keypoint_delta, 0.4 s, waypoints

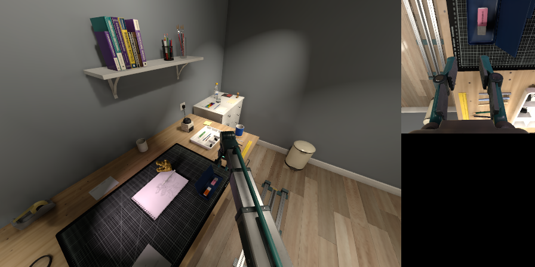R 142 660 559, 1 100 0, -82 0 57, 33. Base. Camera 827, 0 59 81, 100 0 0

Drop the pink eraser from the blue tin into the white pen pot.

R452550496499499499499499499
